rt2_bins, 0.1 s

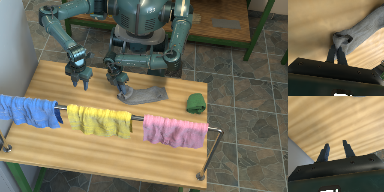R 532 -206 1004, 0 0 -100, 25 97 0, 43. L 390 -29 822, 18 34 -92, 44 81 39, 10. Base. Camera 1476 117 2210, -61 -2 -79, -12 99 7

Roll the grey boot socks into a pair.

0 128 128 128 128 128 128 155 128 128 128 131 127 128 239 128 128 128
